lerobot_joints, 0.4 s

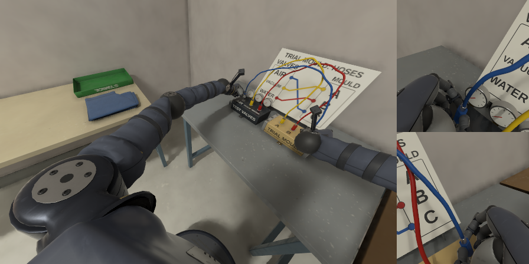R joints 91 22 -112 85 -156 74 -11, 732 -111 91, 75 31 -59, 43 -90 8, 2, tips 18 35 105, 18 59 107, 7 45 63, -10 43 56, -22 42 51. L joints 80 25 -85 36 92 -23 57, 852 223 88, 41 -67 -62, -85 -53 1, 2, tips 19 -35 105, 19 -59 108, 7 -45 63, -10 -43 56, -22 -42 51. Torso joints 614. Base. Camera 116 47 507, 57 40 -72, 58 -81 0
{"right_j1.pos": 91.3, "right_j2.pos": 21.7, "right_j3.pos": -111.6, "right_j4.pos": 85.3, "right_j5.pos": -155.7, "right_j6.pos": 74.5, "right_j7.pos": -10.9, "right_grip.pos": 2, "right_thumb_x.pos": 17.6, "right_thumb_y.pos": 35.3, "right_thumb_z.pos": 105.1, "right_index_x.pos": 18.3, "right_index_y.pos": 59.1, "right_index_z.pos": 107.1, "right_middle_x.pos": 6.6, "right_middle_y.pos": 44.9, "right_middle_z.pos": 62.9, "right_ring_x.pos": -10.3, "right_ring_y.pos": 42.9, "right_ring_z.pos": 55.6, "right_little_x.pos": -21.8, "right_little_y.pos": 41.7, "right_little_z.pos": 50.5, "left_j1.pos": 79.6, "left_j2.pos": 24.6, "left_j3.pos": -85.4, "left_j4.pos": 35.6, "left_j5.pos": 91.9, "left_j6.pos": -22.8, "left_j7.pos": 56.6, "left_grip.pos": 2, "left_thumb_x.pos": 19.3, "left_thumb_y.pos": -35.2, "left_thumb_z.pos": 105.4, "left_index_x.pos": 18.7, "left_index_y.pos": -59.1, "left_index_z.pos": 107.9, "left_middle_x.pos": 6.7, "left_middle_y.pos": -44.7, "left_middle_z.pos": 62.7, "left_ring_x.pos": -9.9, "left_ring_y.pos": -43.4, "left_ring_z.pos": 55.6, "left_little_x.pos": -22.0, "left_little_y.pos": -41.7, "left_little_z.pos": 50.9, "t1.pos": 614.4, "forward.pos": 0.0, "left.pos": 0.0, "turn_left.pos": 0.0}

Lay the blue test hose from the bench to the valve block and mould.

{"right_j1.pos": 89.4, "right_j2.pos": 20.8, "right_j3.pos": -112.2, "right_j4.pos": 83.1, "right_j5.pos": -156.8, "right_j6.pos": 73.2, "right_j7.pos": -9.9, "right_grip.pos": 0, "right_thumb_x.pos": 19.8, "right_thumb_y.pos": 53.7, "right_thumb_z.pos": 94.6, "right_index_x.pos": 22.6, "right_index_y.pos": 40.6, "right_index_z.pos": 94.0, "right_middle_x.pos": 6.6, "right_middle_y.pos": 44.9, "right_middle_z.pos": 62.5, "right_ring_x.pos": -10.4, "right_ring_y.pos": 42.9, "right_ring_z.pos": 55.3, "right_little_x.pos": -21.4, "right_little_y.pos": 41.7, "right_little_z.pos": 50.8, "left_j1.pos": 77.2, "left_j2.pos": 21.9, "left_j3.pos": -81.9, "left_j4.pos": 30.2, "left_j5.pos": 95.3, "left_j6.pos": -22.9, "left_j7.pos": 49.3, "left_grip.pos": 0, "left_thumb_x.pos": 21.4, "left_thumb_y.pos": -53.5, "left_thumb_z.pos": 94.3, "left_index_x.pos": 22.7, "left_index_y.pos": -39.6, "left_index_z.pos": 93.8, "left_middle_x.pos": 6.7, "left_middle_y.pos": -45.1, "left_middle_z.pos": 62.4, "left_ring_x.pos": -10.0, "left_ring_y.pos": -43.5, "left_ring_z.pos": 55.5, "left_little_x.pos": -21.6, "left_little_y.pos": -41.6, "left_little_z.pos": 51.0, "t1.pos": 614.0, "forward.pos": -0.1, "left.pos": 0.0, "turn_left.pos": 0.0}
